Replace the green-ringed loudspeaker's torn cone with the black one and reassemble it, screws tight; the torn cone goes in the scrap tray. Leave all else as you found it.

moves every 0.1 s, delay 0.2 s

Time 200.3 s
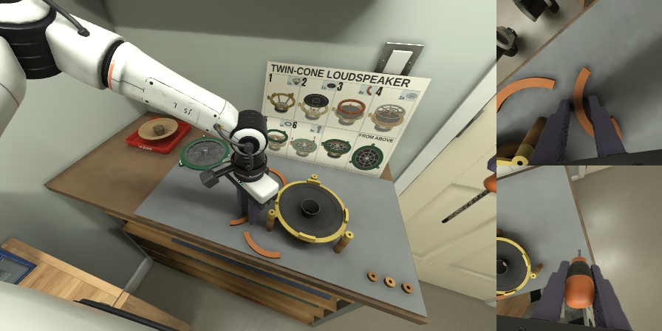C545 R592550293500600500572500431029e622499226 L501616315500600499435500576027e436511312 E515545

L500500500500501500481
hold
hold
hold
hold
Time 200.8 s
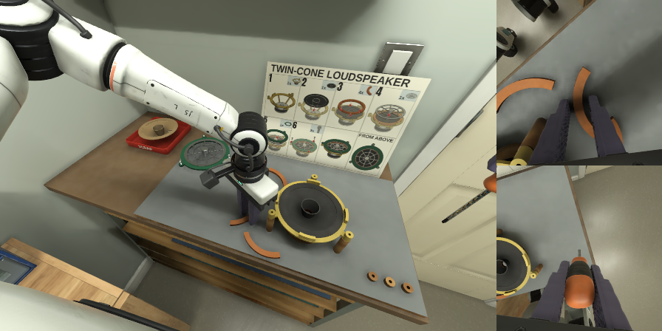C545 R592550293500600500572500431029e622499226 L501617315500600499436500577025e436511312 E515545

hold
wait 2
L500494500
L500488500e498490496
L500479500
L500470499
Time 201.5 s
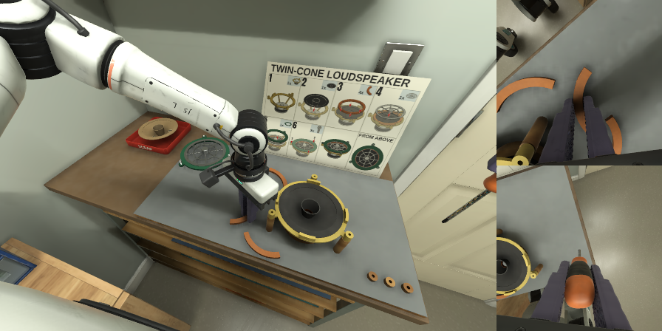C545 R592550293500600500572500431029e622499226 L501614315500600500436500577014e436509312 E515545

L503462498
L508458497500501500500
L519463493500503500500
L531473487500505500500
L542486482500507500500
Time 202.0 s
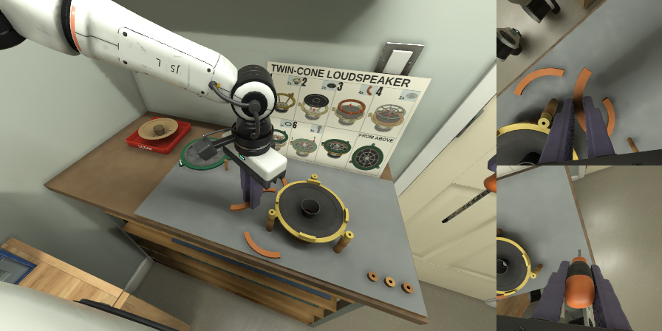C545 R592550293500600500572500431029e622499226 L505594313500600500438500578014e435501308 E515545

L549497479500508500500e548499498
L552504479500508500500e552503496
L553505479500508499500
L549506480500508499500
L543506482500507499500
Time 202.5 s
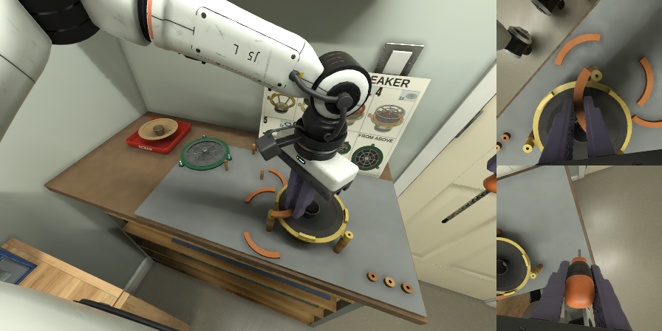C545 R592550293501600500572500431029e622499226 L531592302499600500450500586014e460501305 E515545

L530506487500505499500
L517505493
hold
L501501500
hold
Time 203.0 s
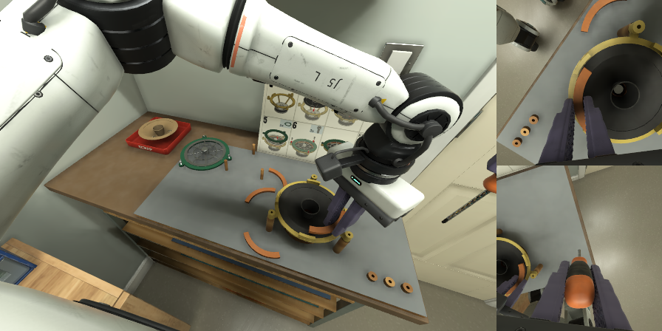C545 R592550293500600500572500431029e622499226 L546595296500600500456500590014e474506302 E515545

hold
L500501501
L500503501500499500500
L500506500500498500500
L500509500500498500500
L500508500
L500506500
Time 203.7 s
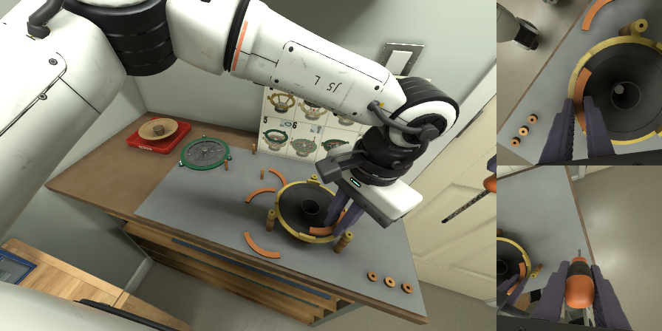C545 R592550293500600500572500431029e622499226 L546597296500600500455500589014e474507303 E515545

hold
hold
hold
L500500500500500500512
hold
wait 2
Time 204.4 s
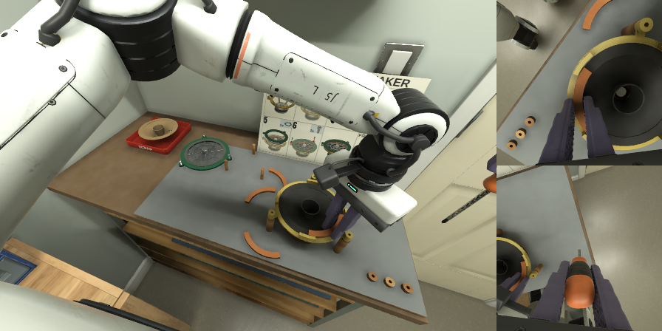C545 R592550293500600500572500431029e622499226 L546599296500600500454500589014e475508303 E515545

hold
hold
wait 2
L500495500
L499489501
L493483506
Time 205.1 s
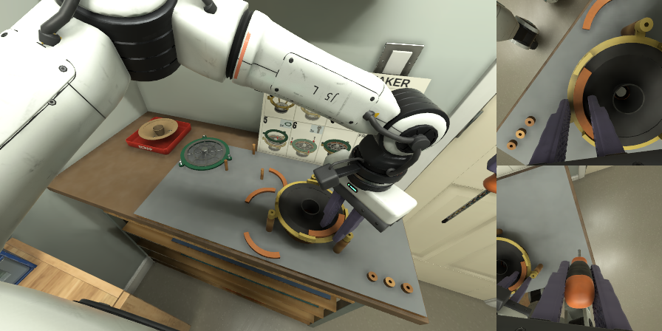C545 R592550293500600500572500431029e622499226 L546598296500600500454500589026e474507303 E515545

L486482514
L476487526
L466494536500501500500
L461499541e463499511
L460501542
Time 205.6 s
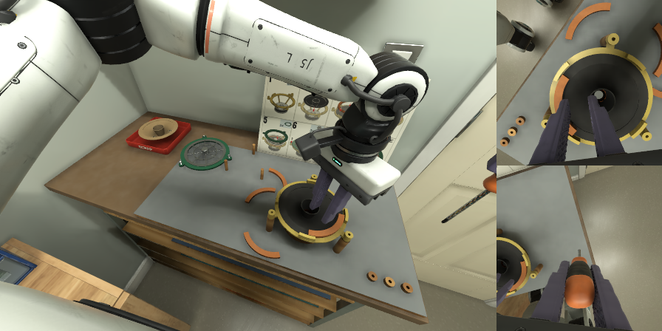C545 R592550293500600500572500431029e622499226 L535591307500600500455500589026e462504306 E515545

L460500542
L460502541500501501500
L464510537
L471519531
L481528521
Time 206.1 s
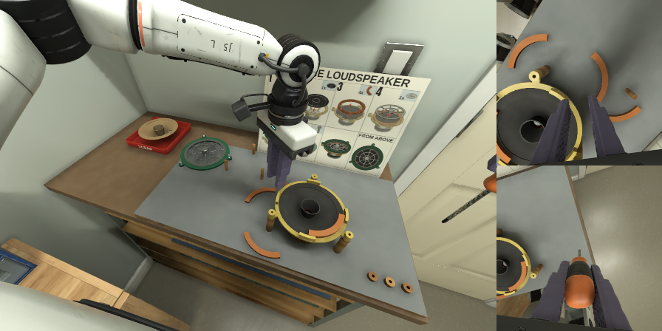C545 R592550293500600500572500431029e622499226 L514593330500600499456501590026e444507311 E515545

L490532511501501500500
L496526504
L499515501
L500506500
hold
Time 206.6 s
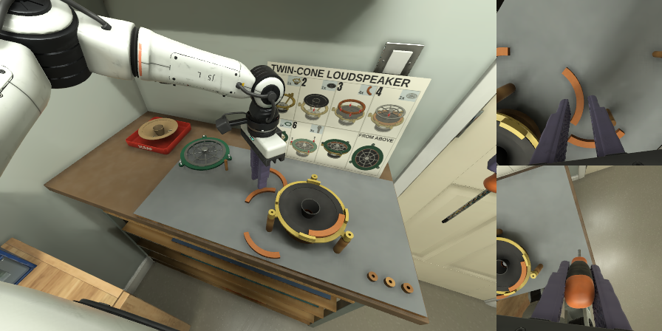C545 R592550293500600500572500431029e622499226 L508606336500600500457500590026e441515314 E515545

hold
hold
L501506500
L500512500
L500518500500499500500e505506502
L500520500
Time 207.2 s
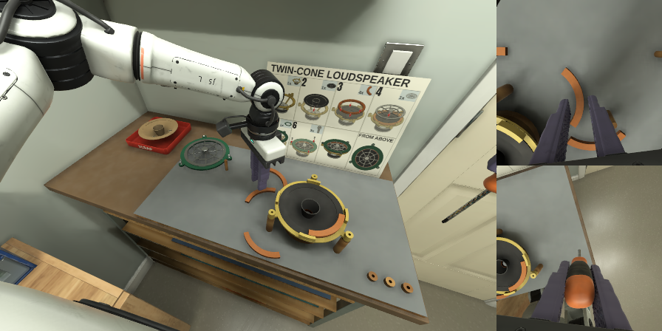C545 R592550293500600500572500431029e622499226 L509608336500600500457500590026e441516314 E515545

L500516500
L500510500
L501505500
hold
hold
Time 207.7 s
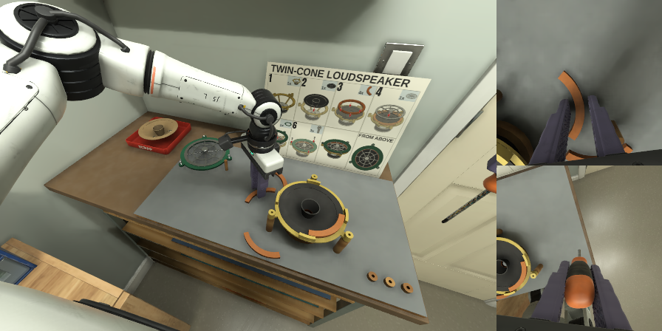C545 R592550293500600500572500431029e622499226 L509616336500600500456500590026e443519315 E515545

L500500500500500500482
hold
hold
hold
hold
hold
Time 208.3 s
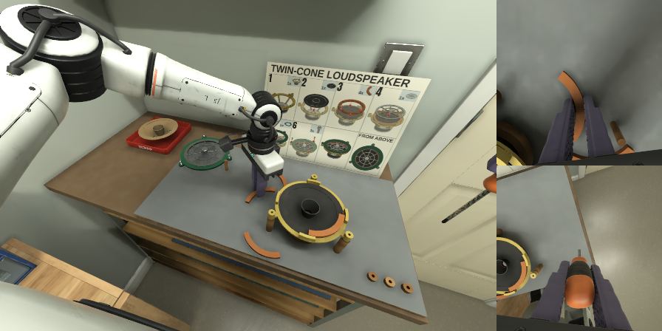C545 R592550293500600500572500431029e622499226 L509617336500600500456500590014e443519315 E515545

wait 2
L500495500
L500489500
L500481500
L499474500
L499470500
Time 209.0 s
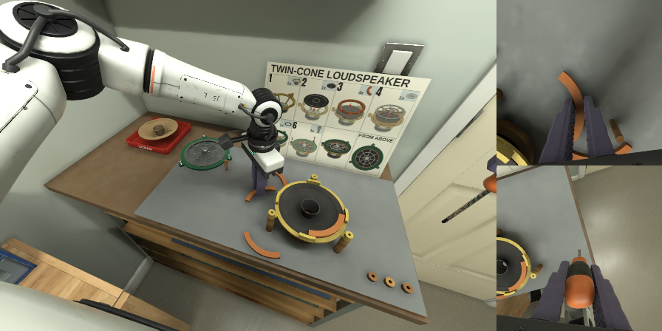C545 R592550293500600500572500431029e622499226 L509613336500600500456500590014e442517314 E515545

L501468500
L505468498
L511470495
L524479490e520489495
L535489486e531494496
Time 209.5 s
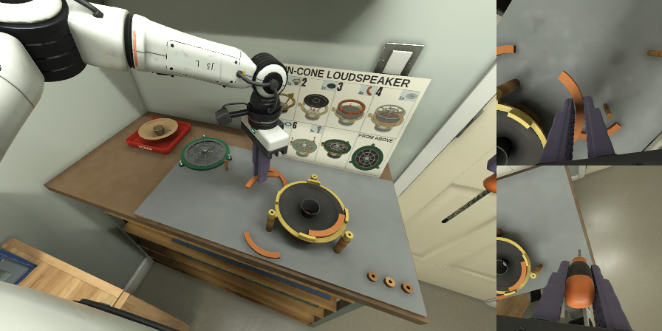C545 R592550293500600500572500431029e622499226 L510597335500600500456500590014e441510312 E515545

L540499484e535500496
L537506485e533504496
L526507489
L514505494
L506503498
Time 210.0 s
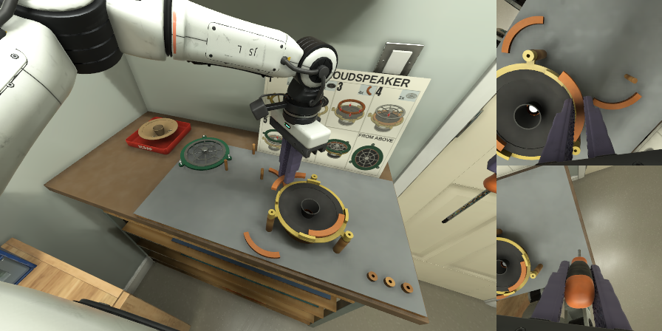C545 R592550293500600500572500431029e622499226 L528594328499600500456500590014e458509310 E515545

hold
hold
hold
L499501500
L499503500
L499506500
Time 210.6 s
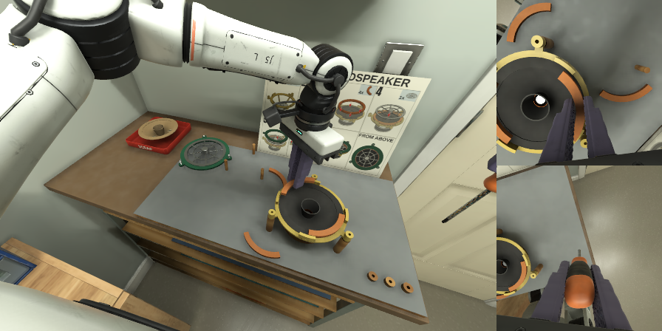C545 R592550293500600500572500431029e622499226 L531595327500600500456500590014e459510310 E515545

L499509500
L500508500
L500506500
hold
hold
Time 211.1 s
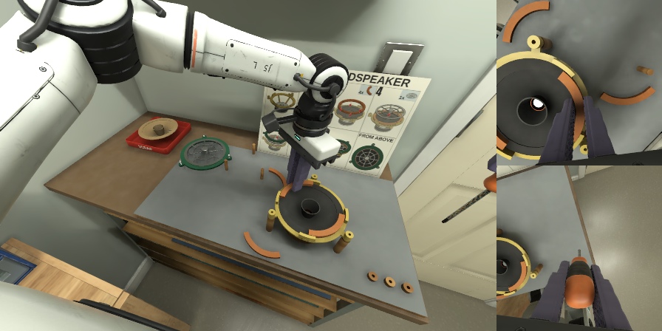C545 R592550293500600500572500431029e622499226 L530598327500600500456500590014e460512310 E515545

hold
L500500500500500500512
hold
hold
hold
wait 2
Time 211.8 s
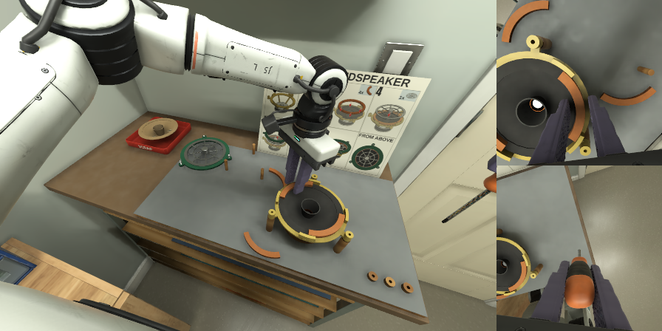C545 R592550293500600500572500431029e622499226 L530599327500600500456500590026e460512310 E515545

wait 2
L500495500
L500490501500502500500
L499486505500510500500
L498486510500519500500
L498492516500530500500
L498499520500538500500
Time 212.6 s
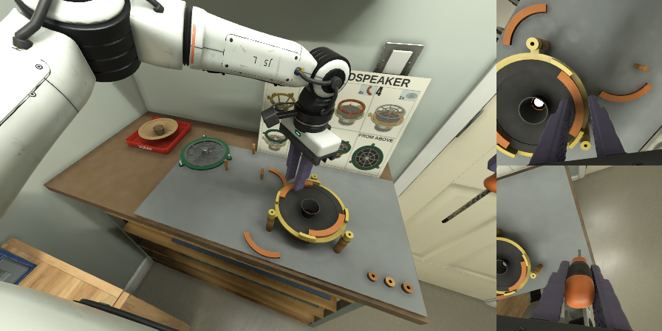C545 R592550293500600500572500431029e622499226 L530594328500600500466500594026e459511310 E515545

L497501522500542500500
L497502522500543500500
L497505522500543500500
L498510522500543500500
L498520522501542500500
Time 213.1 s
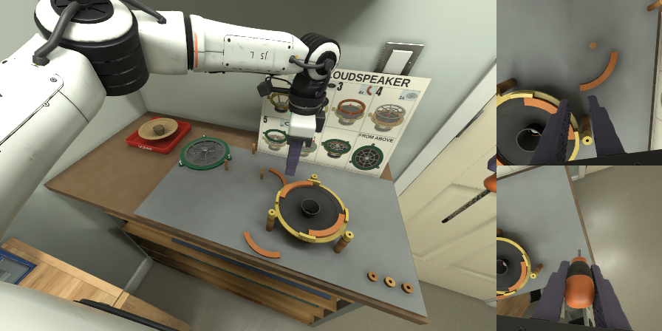C545 R592550293500600500572500431029e622499226 L529593339500600500538500593026e459518313 E515545

L498528520501539500500e507519502
L498526515500530500500e507516501
L499518510500520500500
L499509505501510500500
L500503501
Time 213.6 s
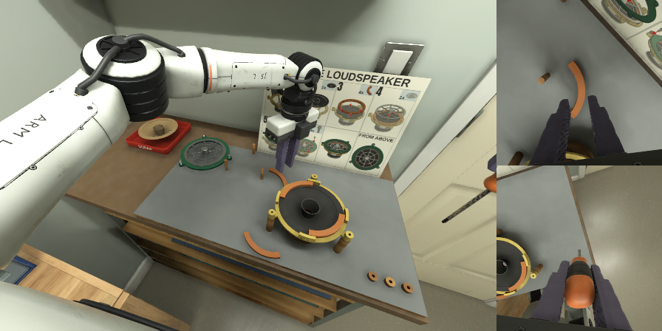C545 R592550293500600500572500431029e622499226 L528605350500600499587500549026e463528313 E515545

hold
hold
L500506500
L500512500
L500518500
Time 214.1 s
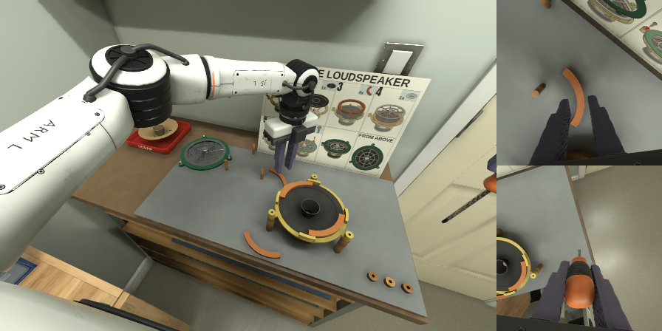C545 R592550293500600500572500431029e622499226 L528607350500600500590500544026e463529314 E515545

L501520500
L501516500
L500511500
L500505500
hold
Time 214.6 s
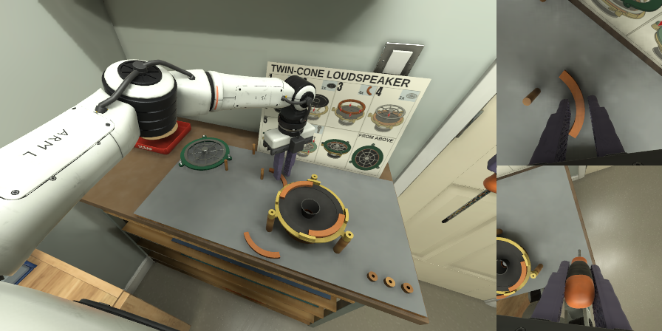C545 R592550293500600500572500431029e622499226 L528616350500600500590500544026e464534314 E515545

L500500500500500500482
hold
hold
hold
hold
hold
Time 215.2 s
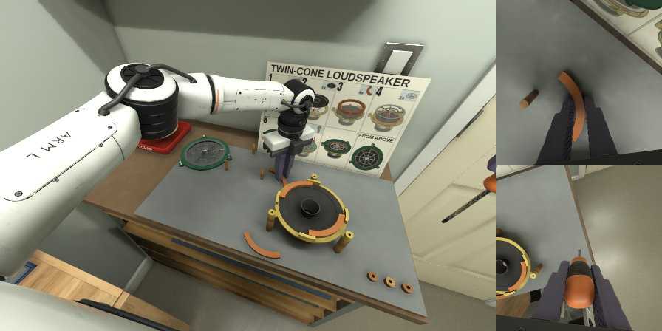C545 R592550293500600500572500431029e622499226 L528616350500600500590500544014e464534314 E515545

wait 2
L500495500
L500489500
L500480500
L500473500
L500469500
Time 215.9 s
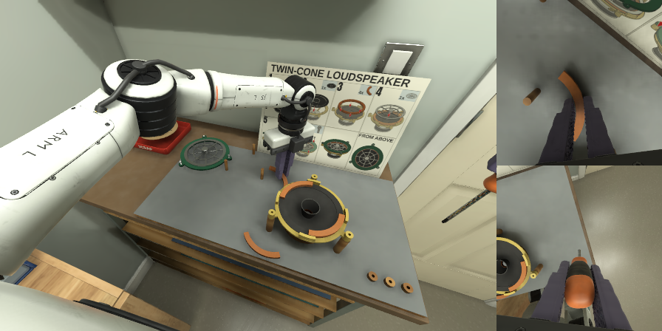C545 R592550293500600500572500431029e622499226 L528612350500600500590500544014e463531314 E515545

L500468500
L500467500
L501468498
L506474492
L513482484
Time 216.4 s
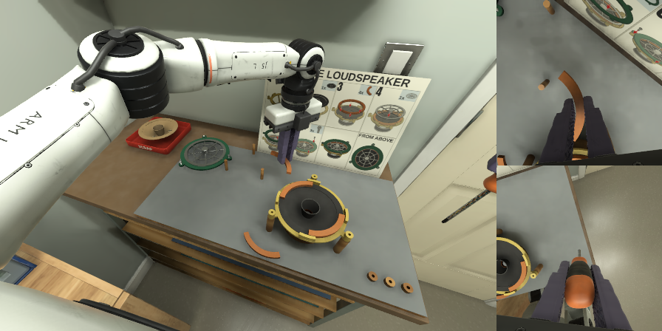C545 R592550293500600500572500431029e622499226 L528594350500600500590500544014e463523313 E515545

L522492473
L530500464
L534506459
L534507459e523498490
L531508462e523498489
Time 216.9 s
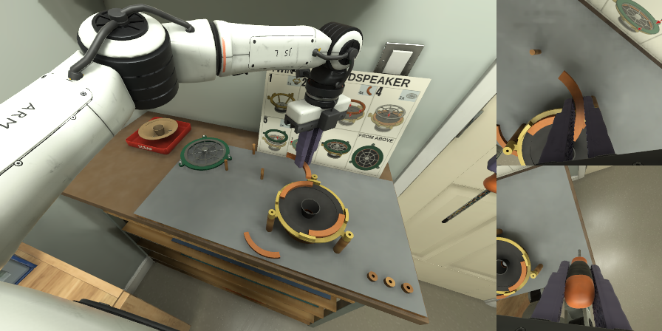C545 R592550293500600500572500431029e622499226 L541590334500600500590500544014e470519309 E515545

L527508467
L519508477
L510506487
L504503495
hold
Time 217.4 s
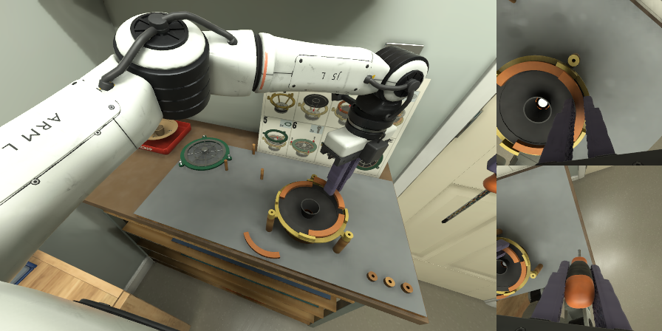C545 R592550293500600500572500431029e622499226 L553595319500600500590500544014e480520305 E515545

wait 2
L500501501
L500503501
L500507500500499500500
L500509500
L500508500
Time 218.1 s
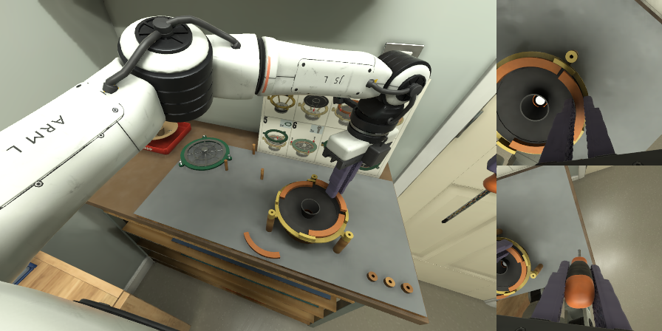C545 R592550293500600500572500431029e622499226 L553596319500600500590500544014e480521305 E515545

L500505500
hold
L500501500
hold
hold
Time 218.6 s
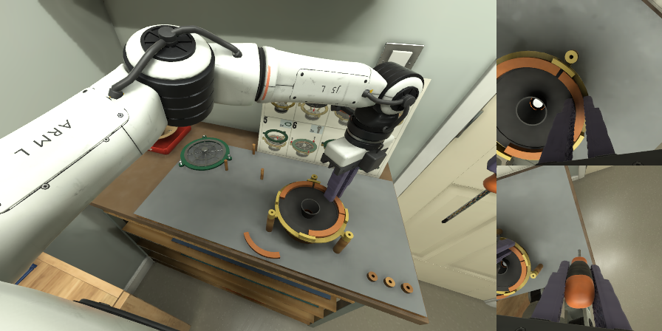C545 R592550293500600500572500431029e622499226 L553599319500600500589500545014e480522305 E515545

L500500500500500500512
hold
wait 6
L499495500
L497489499500499500500
L488485493500496500500
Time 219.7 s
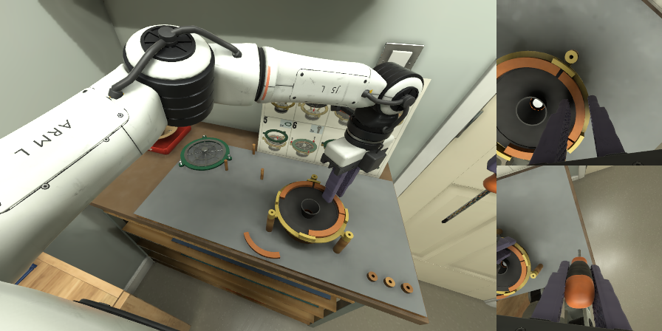C545 R592550293500600500572500431029e622499226 L553599319500600500589500545026e480522305 E515545

L475485486500492500500
L461490479500488500500
L452496473500485500500
L447499470499484500500
L446499470499483501500e453481503
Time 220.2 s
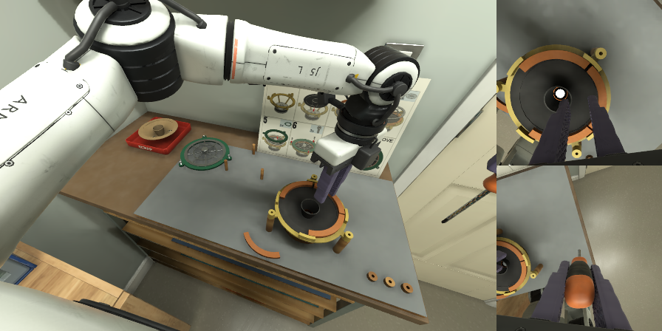C545 R592550293500600500572500431029e622499226 L540592312500600501582499557026e463512310 E515545

L447501471499483501500e456482499
L449504471499484501500e459486497
L459512477499487501500
L471520484499491501500
L485527491499495501500
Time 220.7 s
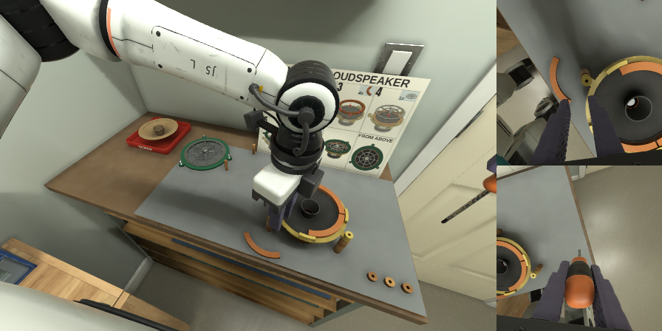C545 R592550293500600500572500431029e622499226 L512593296501600501561499579026e440504310 E515545

L495528497
L499521500
L500513500
L500506500
hold
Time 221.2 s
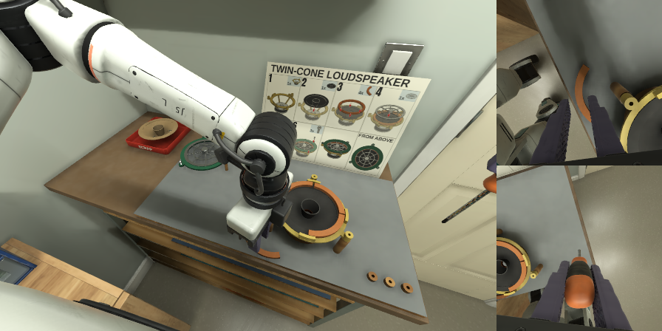C545 R592550293500600500572500431029e622499226 L506606293500600500556500583026e440509312 E515545

hold
L500506500
L500513500500501500500
L501518500
L501519500500501500500
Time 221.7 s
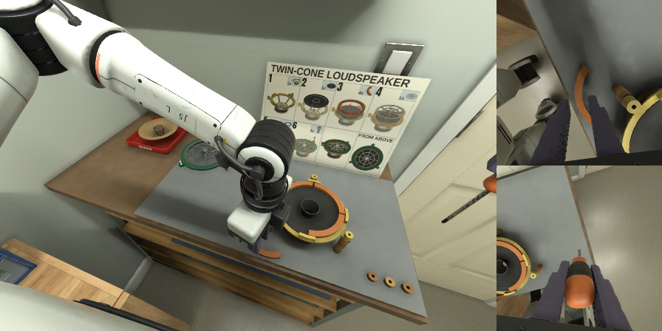C545 R592550293500600500572500431029e622499226 L506608293500600500556500583026e441511313 E515545

L500516500
L500511500e503503501
Le502500500
L500501500
hold
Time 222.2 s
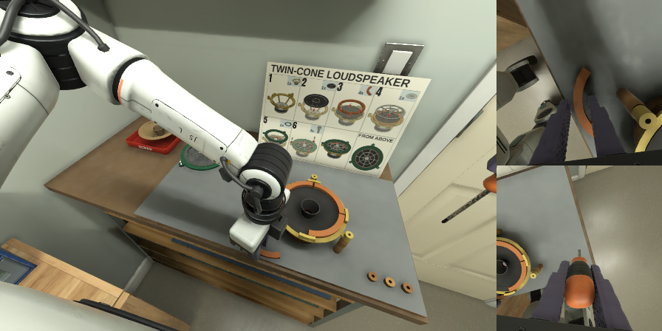C545 R592550293500600500572500431029e622499226 L506617293500600500557500582026e443514314 E515545

L500500500500500500482
hold
hold
hold
hold
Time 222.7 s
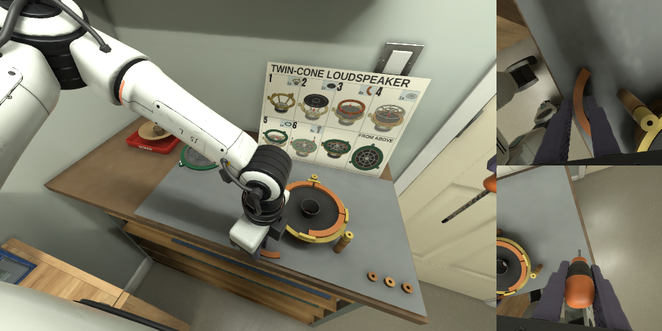C545 R592550293500600500572500431029e622499226 L507617293500600500557500582014e443515314 E515545

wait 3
L500495500
L500488500
L500478500
L499470500
L500466500
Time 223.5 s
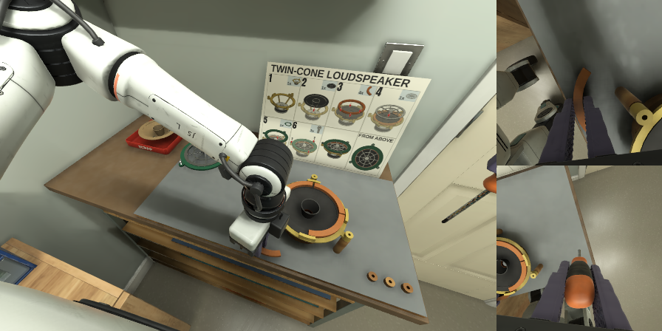C545 R592550293500600500572500431029e622499226 L507611293500600500557500582014e442512313 E515545

L500465500
L502466501500502500500e493483492
L505470503500504500500e497486493
L514481509500512500500e507497499
L523492516500521500500e517507504
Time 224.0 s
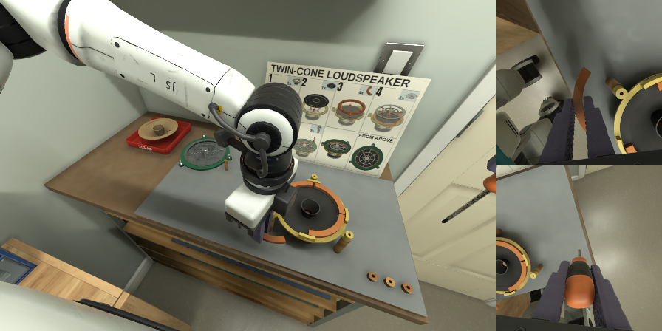C545 R592550293500600500572500431029e622499226 L508593294500600500560500580014e437503309 E515545

L530503520500527500500e525513506
L531510521500527500500
L523510515500520500500
L513507509501512500500
L505504504501505499500
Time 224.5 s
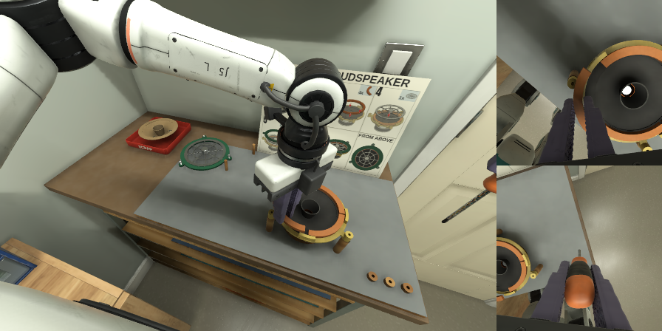C545 R592550293500600500572500431029e622499226 L521594303499600499588501548014e449510312 E515545

L501502501
hold
L500500500500500500500
hold
L500501500
L499503500
L499506500
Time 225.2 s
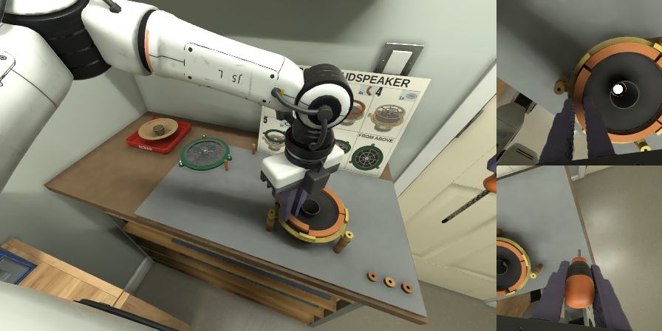C545 R592550293500600500572500431029e622499226 L523595304500600500590500544014e450511312 E515545

L499508500
L500508500
L500506499
hold
L500501500
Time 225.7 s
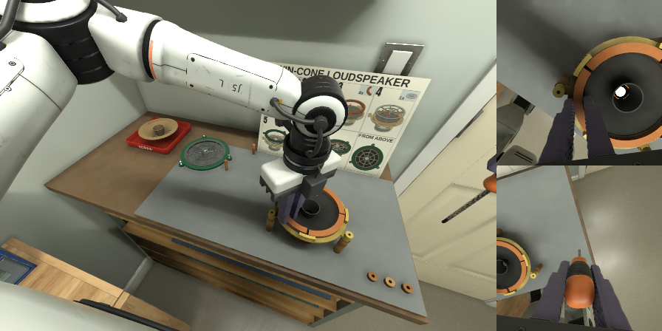C545 R592550293500600500572500431029e622499226 L523599304500600500590500544014e450513312 E515545

hold
hold
L500500500500501500512
hold
L500500500500500500500
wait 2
